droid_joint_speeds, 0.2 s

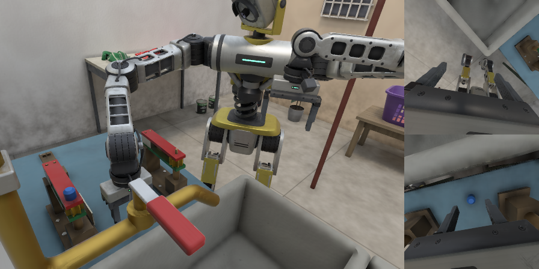R joints 79 32 -95 65 -94 76 -24, 551 -225 62, 0 1 -100, 84 -54 0, 61. L joints 109 42 -88 131 -70 92 -91, 294 121 278, 0 0 -100, 0 -100 0, 110. Torso joints 420. Base. Camera 942 42 568, -85 -20 -49, -26 96 6

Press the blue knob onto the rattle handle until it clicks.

[-0.17, -0.10, -0.03, -0.17, -0.05, -0.17, -0.07, 0.53, 0.00, 0.00, 0.00, 0.00, 0.00, 0.00, 0.00, 0.00, 0.000, 0.000, 0.000, 0.00]
